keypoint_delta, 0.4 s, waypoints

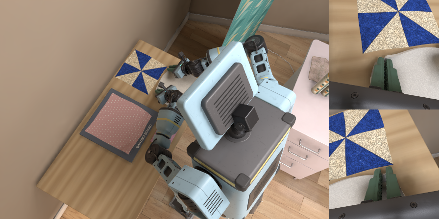R 161 1562 935, -60 71 38, 54 0 84, 9. L 93 1561 786, -45 72 54, 77 0 64, 3. Base. Camera 1594, 8 91 40, 100 -8 0

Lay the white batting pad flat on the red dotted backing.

R500347500502501503498501495 L499347500496501498503501504 B500500500
